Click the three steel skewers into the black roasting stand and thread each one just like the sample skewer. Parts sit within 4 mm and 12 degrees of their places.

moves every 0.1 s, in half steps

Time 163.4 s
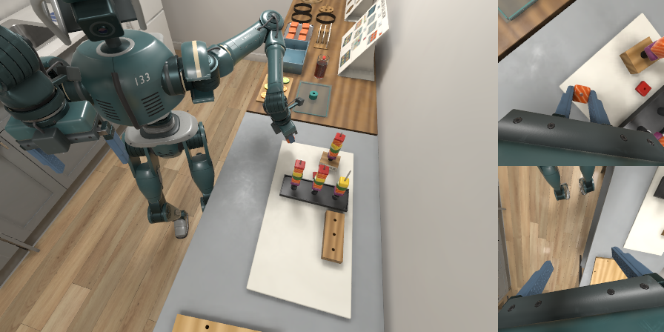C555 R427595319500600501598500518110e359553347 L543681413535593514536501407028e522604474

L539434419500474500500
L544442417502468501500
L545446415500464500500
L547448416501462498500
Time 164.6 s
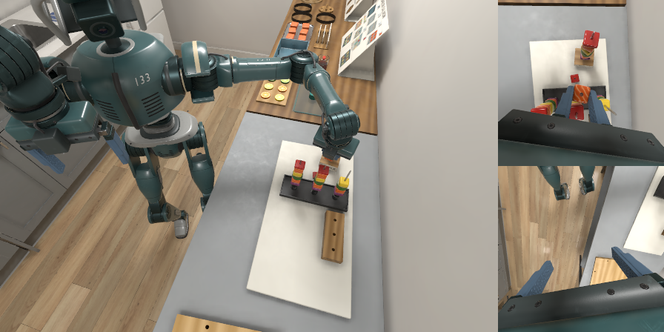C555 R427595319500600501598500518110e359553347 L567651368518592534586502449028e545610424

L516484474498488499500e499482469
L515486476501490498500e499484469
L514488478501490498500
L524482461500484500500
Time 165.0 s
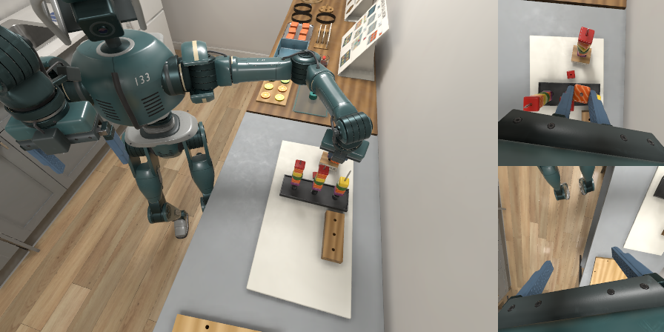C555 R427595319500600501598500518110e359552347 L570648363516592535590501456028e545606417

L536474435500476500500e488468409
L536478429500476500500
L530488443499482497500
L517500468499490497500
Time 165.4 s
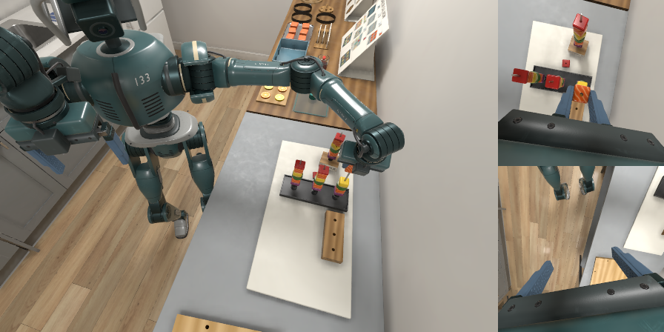C555 R427595318500600501598500518110e359553347 L577644351510592537596501471027e542601400

L508502488
hold
hold
L503502512
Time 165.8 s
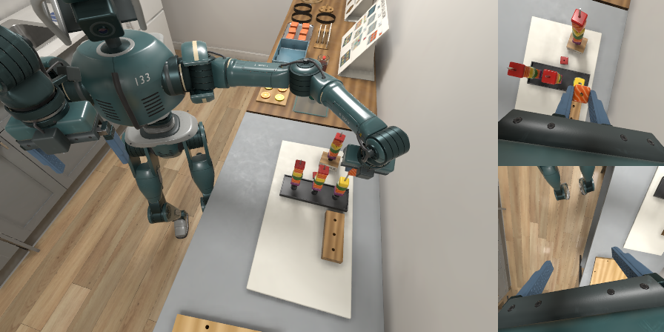C555 R427595319500600501598500518110e359553347 L578644349511592537596500472028e542601397

L506504525
L506508525
L503512512
L501518503
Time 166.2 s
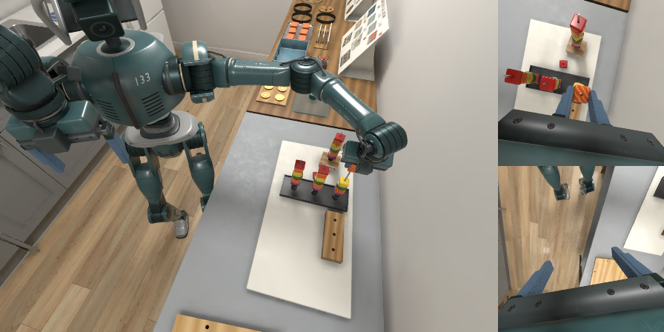C555 R427595319500600501598500518110e359553347 L579646353511592537596500472028e543602402

L500522500
L499526502
L499534502
L500552500
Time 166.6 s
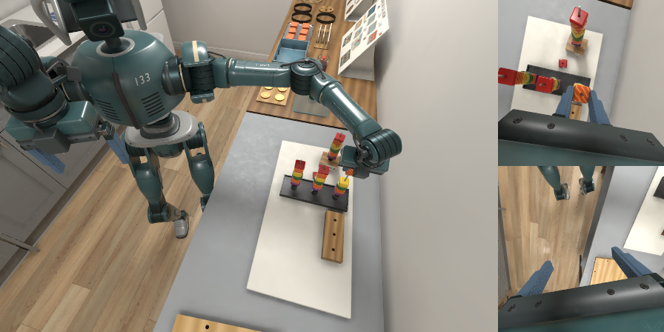C555 R427595319500600501598500518110e359553347 L579651353511592537596500472028e543604402

L500566500
L500552500
L500528500500500500518
hold
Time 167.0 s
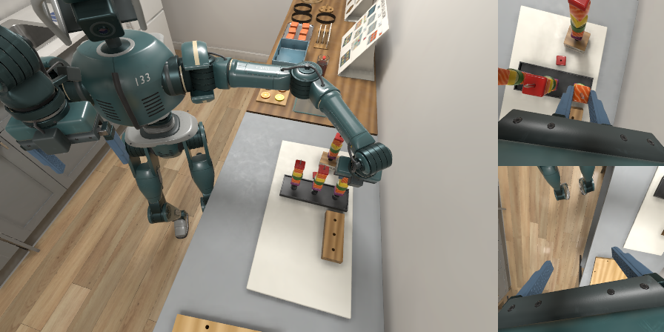C555 R427595319500600501598500518110e359553347 L579661354510592537596500472028e544607402

hold
hold
hold
hold
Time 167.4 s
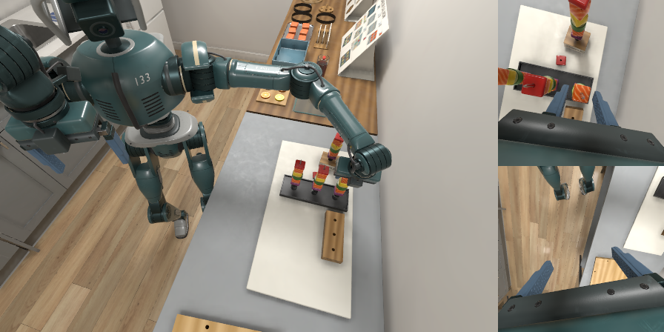C555 R427595319500600501598500518110e359553347 L579662354510592537596500472046e543607402

L500474500492498503500
L498452505485494504500
L487450525480490506500
L474468548477488507500
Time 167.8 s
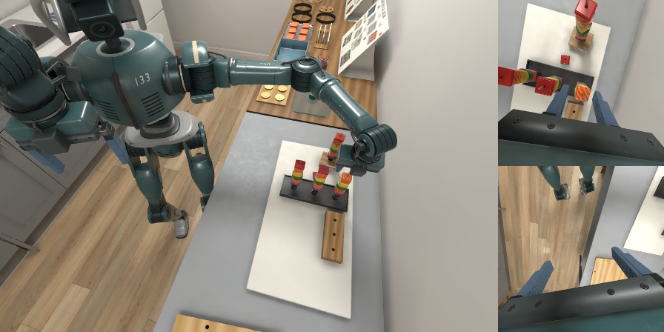C555 R427595318500600501598500518110e359553347 L577654357506596527597500477046e545606409

L465496568473488507500
L461522577469486506500
L461546577469486506500
L466562566473488506500e473540617
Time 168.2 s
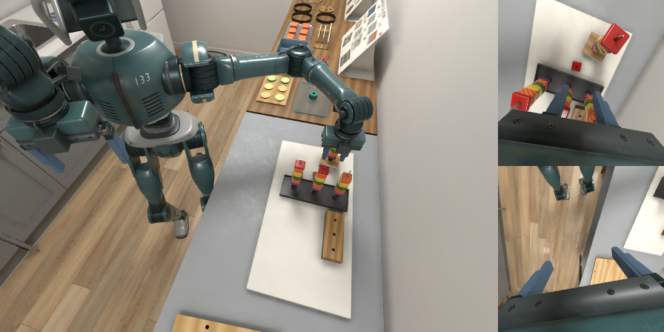C555 R427595319500600501598500518110e359553347 L569659372501600506599500486046e544612435

L475582546483492503500e476530583
L486596527492496503500e484516545
L493600515e494506513
L498592505
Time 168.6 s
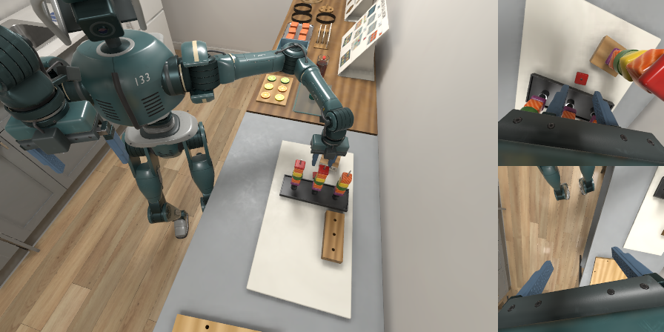C555 R427595319500600501598500518110e359552347 L567679377500600501599501489046e540616447

L499572502
L499550502
L500524500
L500508500
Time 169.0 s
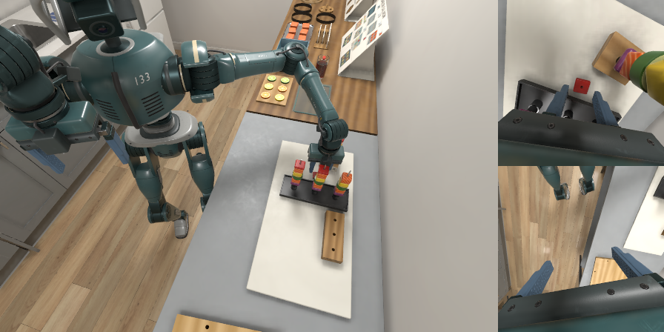C555 R427595319500600501598500518110e359552347 L567688377500600501599501488046e541615445

hold
hold
L502522501500502500500
L502544501501504498500
L502544501
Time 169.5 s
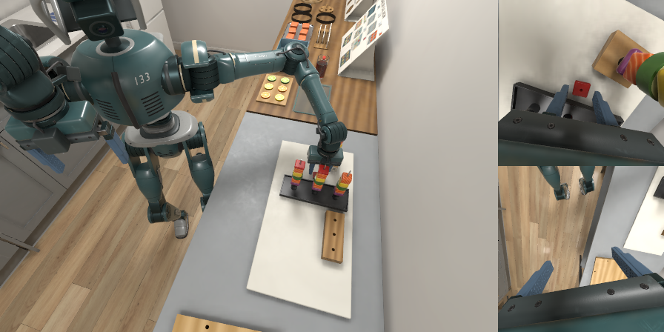C555 R427595319500600501598500518110e359552347 L567692378500600501599500487046e541615444

L501528498
L500512500
hold
L500500500
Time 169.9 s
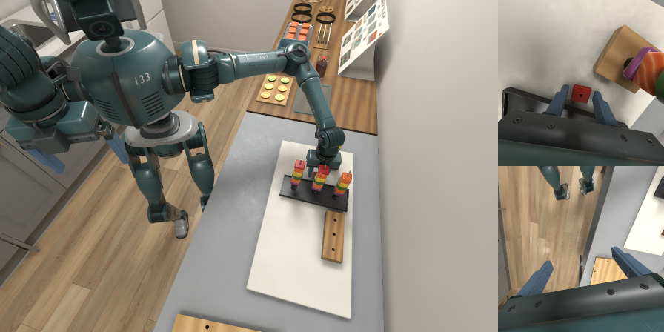C555 R427595319500600501598500518110e359552347 L567696377500600501599500487046e542615443

L500500500500500500482
hold
hold
hold
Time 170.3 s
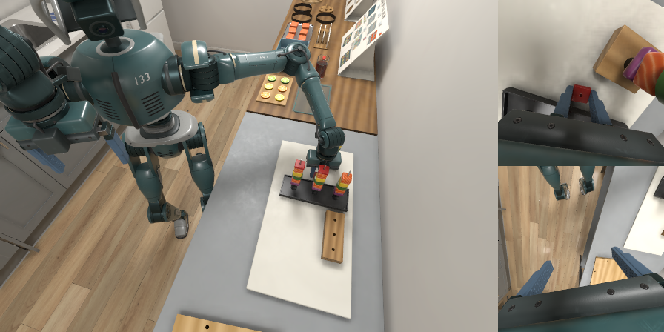C555 R427595319500600501598500518110e359552347 L567696377500600501599500487031e542615443

L500494500
L500482500500500500496
L500460500500502500500
L498436499500506500500e493508521
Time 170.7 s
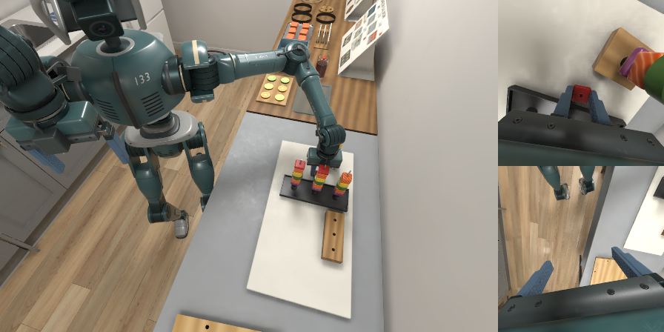C555 R427595319500600501598500518110e359552347 L567692377500600501599500486031e541615444

L500416500500508500500e493508521
L501404498500510500500e496510509
L503398493500512500500
L504400486500514500500
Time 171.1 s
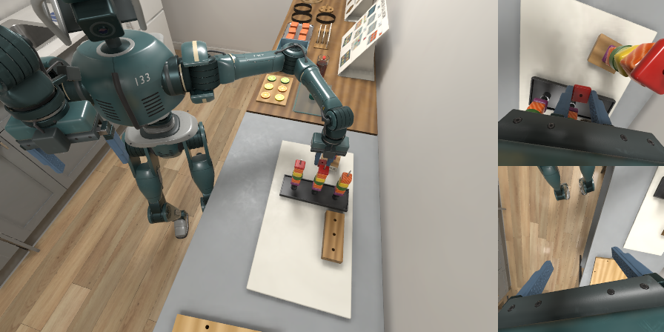C555 R427595319500600501598500518110e359553347 L567673377501600500598499479031e540616447

L508404477502512501500
L514408465502510501500
L520416450
L527430435500504500500
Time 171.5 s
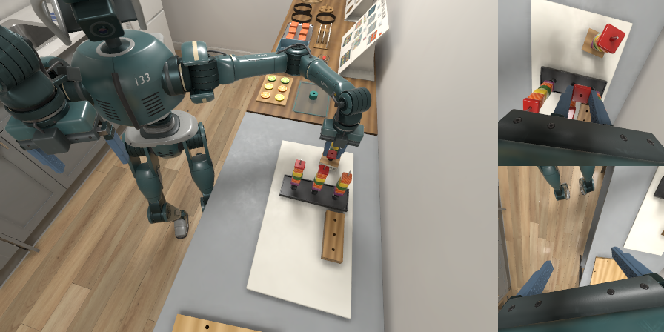C555 R427595319500600501598500518110e359553347 L569656371500600501596500473031e543613438

L530452424
L532478418
L529496425
L523502444
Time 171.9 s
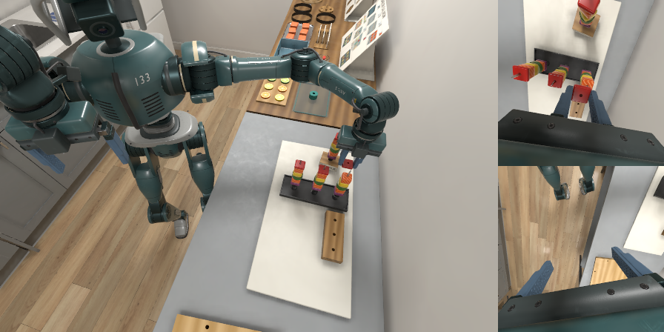C555 R427595318500600501598500518110e359553347 L576647354500600501596501472031e545607420

L515504467
hold
hold
hold
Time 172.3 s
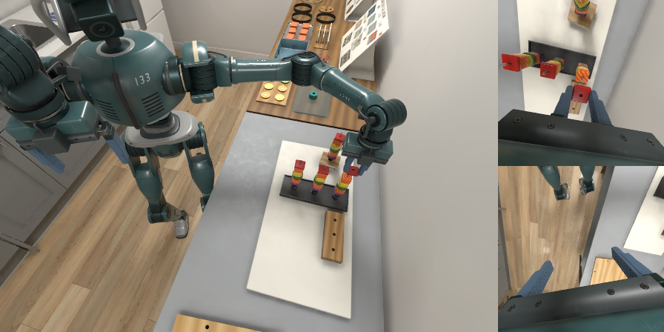C555 R427595319500600501598500518110e359553347 L578648350500600501596500472031e545606416

L500500500
L500500500
L504502511500498500500
L506504520
L504510520
